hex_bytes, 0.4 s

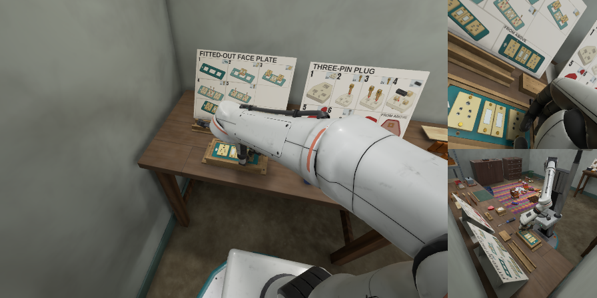R 95 556 442, 7 99 -8, 57 3 82, 2, tips 24 49 155, 26 82 156, 10 62 99, -14 58 89, -31 56 81. Base. Camera 606, 0 75 66, 100 0 0

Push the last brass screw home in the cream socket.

7FF76E7E67A990C801F978008008008008008007F77FE8328017FC8268057FB826800800800
